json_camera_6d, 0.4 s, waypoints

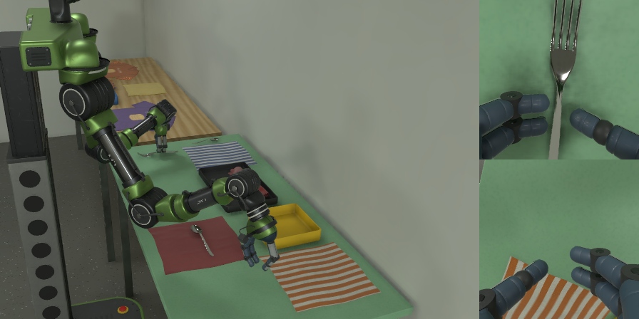R 56 289 1430, -3 91 42, -77 -29 57, 22, tips 0 -20 145, 12 19 147, -12 19 147. L -377 -42 2398, -11 91 39, -37 -41 83, 18, tips 0 18 129, 12 -17 131, -12 -17 131. Base. Camera 1014, 3 -90 -43
{"right": {"position": [0.056, 0.289, 1.430], "rotation": [-0.636, 0.306, -0.709, -0.771, -0.293, 0.565], "gripper": 0.022, "thumb": [0.000, -0.020, 0.145], "index": [0.012, 0.019, 0.147], "middle": [-0.012, 0.019, 0.147]}, "left": {"position": [-0.377, -0.042, 2.398], "rotation": [-0.921, 0.054, -0.386, -0.374, -0.405, 0.834], "gripper": 0.018, "thumb": [0.000, 0.018, 0.129], "index": [0.012, -0.017, 0.131], "middle": [-0.012, -0.017, 0.131]}, "base": [0.000, 0.000, 0.000]}

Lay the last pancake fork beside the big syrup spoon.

{"right": {"position": [0.056, 0.289, 1.430], "rotation": [-0.636, 0.306, -0.709, -0.771, -0.293, 0.565], "gripper": 0.022, "thumb": [0.000, -0.020, 0.145], "index": [0.012, 0.019, 0.146], "middle": [-0.012, 0.019, 0.147]}, "left": {"position": [-0.375, -0.028, 2.405], "rotation": [-0.921, 0.055, -0.385, -0.373, -0.405, 0.835], "gripper": 0.018, "thumb": [0.000, 0.018, 0.129], "index": [0.012, -0.017, 0.131], "middle": [-0.012, -0.017, 0.131]}, "base": [0.000, 0.000, 0.000]}
